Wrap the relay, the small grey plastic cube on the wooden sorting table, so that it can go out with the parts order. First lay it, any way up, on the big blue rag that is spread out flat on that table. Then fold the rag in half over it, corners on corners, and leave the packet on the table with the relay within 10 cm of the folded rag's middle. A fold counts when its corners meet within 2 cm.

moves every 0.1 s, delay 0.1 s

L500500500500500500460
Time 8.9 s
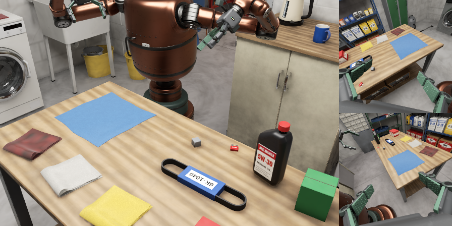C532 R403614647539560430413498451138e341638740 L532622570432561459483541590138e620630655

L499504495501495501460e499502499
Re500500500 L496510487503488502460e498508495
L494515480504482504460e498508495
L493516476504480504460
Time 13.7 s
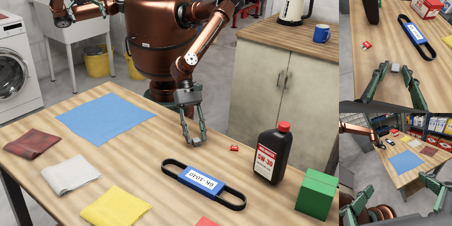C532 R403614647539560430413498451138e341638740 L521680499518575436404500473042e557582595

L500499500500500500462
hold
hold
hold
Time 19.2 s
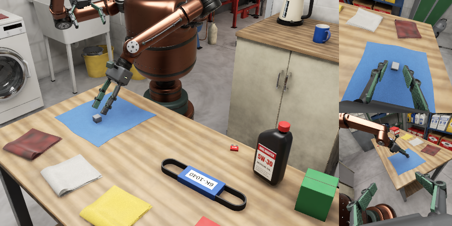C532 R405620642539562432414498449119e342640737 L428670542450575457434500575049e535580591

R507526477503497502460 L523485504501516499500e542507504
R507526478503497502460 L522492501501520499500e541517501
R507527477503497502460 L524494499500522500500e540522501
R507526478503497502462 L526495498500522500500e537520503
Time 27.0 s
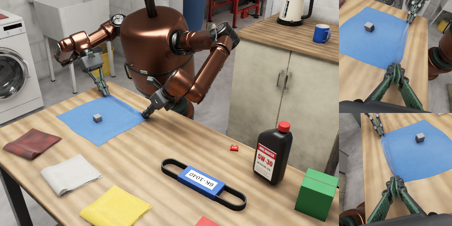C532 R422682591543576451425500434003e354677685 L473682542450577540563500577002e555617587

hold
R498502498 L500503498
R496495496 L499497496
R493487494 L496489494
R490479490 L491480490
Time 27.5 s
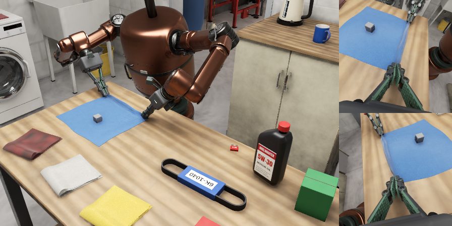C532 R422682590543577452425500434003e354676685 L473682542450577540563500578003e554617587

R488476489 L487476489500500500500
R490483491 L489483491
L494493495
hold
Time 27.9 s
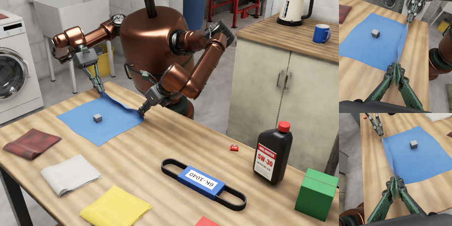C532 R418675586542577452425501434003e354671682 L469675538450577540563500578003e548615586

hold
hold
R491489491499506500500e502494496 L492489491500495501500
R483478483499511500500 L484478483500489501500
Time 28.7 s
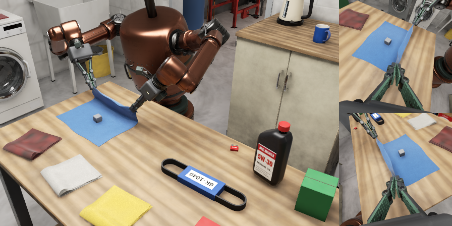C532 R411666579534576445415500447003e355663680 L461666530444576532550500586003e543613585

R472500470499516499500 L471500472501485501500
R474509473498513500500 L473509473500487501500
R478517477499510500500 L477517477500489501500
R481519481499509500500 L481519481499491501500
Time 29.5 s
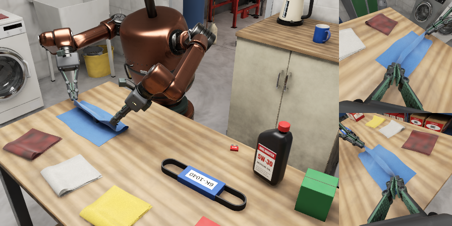C532 R394671561518575436404501473003e358661677 L445671513436575516523500597003e528616581

R489514489499505500500 L488514489499495500500
R490512490499504500500 L490512490499495501500
R493508494e503506498 L493508494
R497504497500502501500e502505499 L497504497
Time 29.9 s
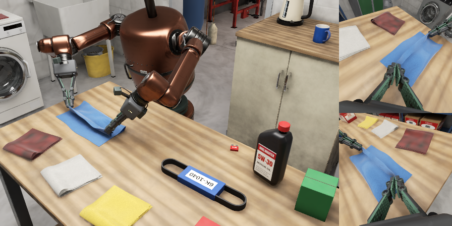C532 R390677556514574435402501479003e359663676 L440677508435575511517500599003e524619579

hold
hold
R500500500500500500500
hold
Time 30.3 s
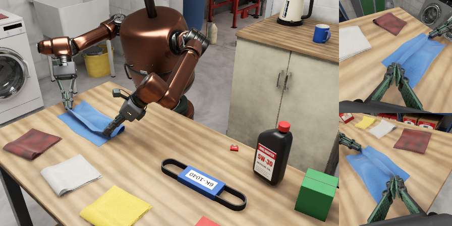C532 R389678555513575435402500481003e359664675 L439678508434574510516501599003e524620579

hold
hold
R503498501500500500509 L501500504500500499509
R506496502500500500521 L501498507500500499521
R508494502 L502496509
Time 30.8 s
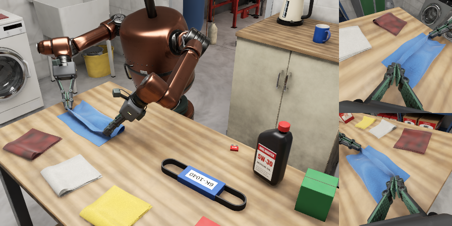C532 R389678555513575435402500481004e359664675 L439678508434574510516501599004e524620579

R508494502500500500528 L502493509500500500528
R508495502 L502494509
R508496502 L501495508
hold
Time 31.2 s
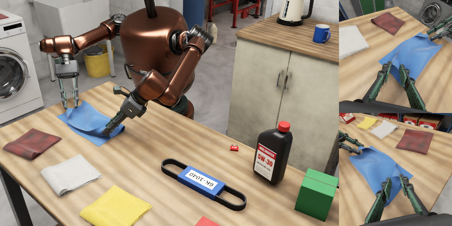C532 R392677556513575435402500481034e360663675 L440677511434575510515500599034e527617581

R501497500 L499498502
R493496494 L494496494500499501500
R486494487 L487494487
R481490485 L485490481500498501500
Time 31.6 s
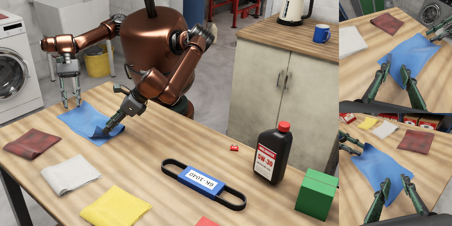C532 R393676556513575435402500481037e360662674 L439676511434575510515500599036e527616581

R479487488 L487487480500497501500
R480479498 L498481481500494503500
R480475509 L510475482500492504500
R478475522499503500500 L524476481500490505500
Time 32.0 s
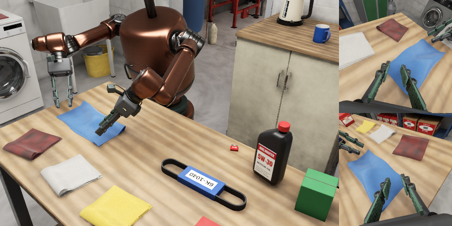C532 R386671551513575435402501480037e362657672 L435671504433574508512500599036e519621579

R476481532498505500500 L532480479500490504500
R475489538498507500500 L538488479500490503500
R474492541498507500500 L540491478500491503500
R474494542499507500500e474510534 L542493478500491503500
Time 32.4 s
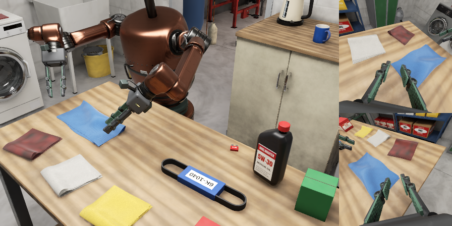C532 R377664561510573433401500486037e354656680 L445664497429570499499500600036e526619580

R476494539499507500500 L540495479500492503500
R484498527 L527497486500494501500
L513498493
hold
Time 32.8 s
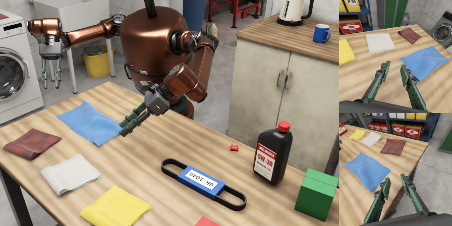C532 R369662574504572431400500494037e345659692 L459662489427568492489500599036e533621580

hold
hold
hold
R500499501
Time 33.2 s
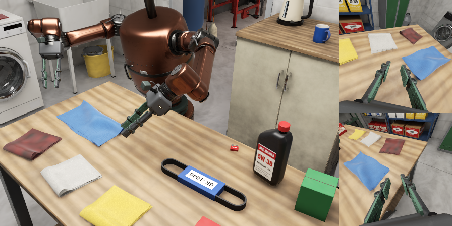C532 R368662575504572431400500494037e345659692 L460662489427568492488500599036e533621580

R500499501 L499499501
R500498501 L499499502
hold
hold
L501499500
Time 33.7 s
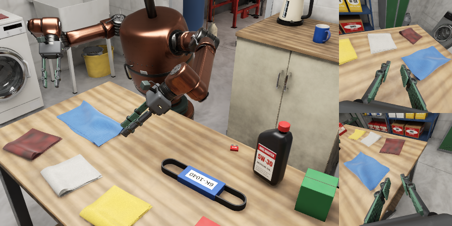C532 R368662575504572431400500494037e345659692 L460662489427568492488500599036e533620580

hold
hold
hold
hold
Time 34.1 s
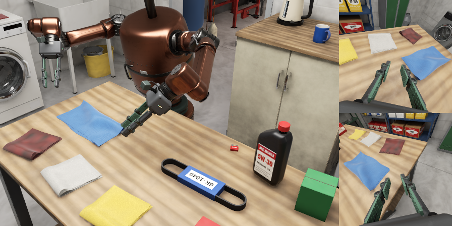C532 R368662575504572431400500494037e345659692 L460662489427568492488500599036e533620580

hold
hold
hold
hold
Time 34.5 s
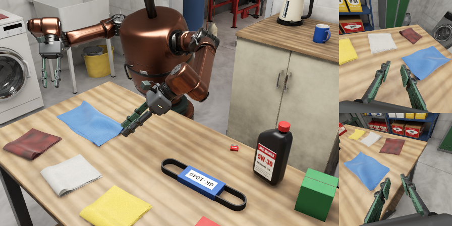C532 R368662575504572431400500494037e345659692 L460662489427568492488500599036e533620580

hold
hold
hold
hold
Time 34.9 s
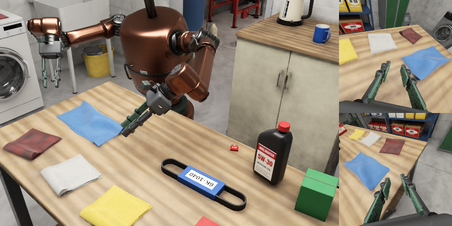C532 R368662575504572431400500494037e345659692 L460662489427568492488500599036e533620580

done
